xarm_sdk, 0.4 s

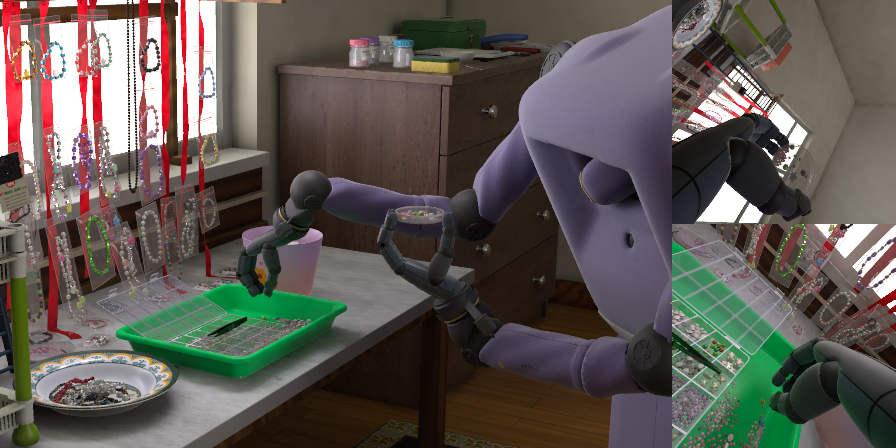R 658 -491 482, -4 3 -100, 68 -73 -5, 7, tips 17 29 105, 26 52 106, 7 52 106. L 538 -47 697, 0 0 100, -94 34 0, 60, tips 17 -2 106, 26 -78 107, 7 -78 107. Camera 1070 1348 1043, -28 -93 -23, -96 28 2
right.set_servo_cartesian([658.3, -490.5, 482.4, -177.2, 0.5, 42.9])
right.set_gripper_position(70)
right.move_thumb(16.8, 29.3, 105.2)
right.move_index(26.3, 51.6, 106.1)
right.move_middle(7.2, 51.6, 106.1)
left.set_servo_cartesian([538.0, -47.0, 696.9, 0.1, 0.0, 70.3])
left.set_gripper_position(621)
left.move_thumb(16.6, -2.4, 105.9)
left.move_index(26.3, -78.3, 106.6)
left.move_middle(7.2, -78.3, 106.6)

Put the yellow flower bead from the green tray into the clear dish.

right.set_servo_cartesian([659.4, -492.5, 473.9, -178.6, 1.8, 10.5])
right.set_gripper_position(74)
right.move_thumb(16.8, 29.0, 105.3)
right.move_index(26.3, 51.8, 106.2)
right.move_middle(7.2, 51.8, 106.2)
left.set_servo_cartesian([538.0, -47.1, 697.0, 0.1, 0.0, 70.3])
left.set_gripper_position(466)
left.move_thumb(16.4, -12.6, 106.1)
left.move_index(26.3, -70.5, 106.5)
left.move_middle(7.2, -74.5, 106.5)
